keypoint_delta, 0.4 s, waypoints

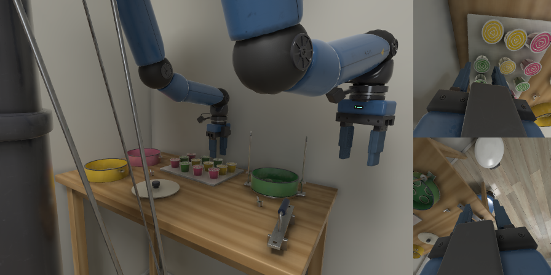R 335 135 524, 0 100 0, 51 0 -86, 50. L 51 249 975, 0 100 0, -70 0 -72, 50. Base. Camera 317, 0 19 98, 100 -2 0

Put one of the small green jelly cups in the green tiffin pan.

R500500501 L500529500 B500500500
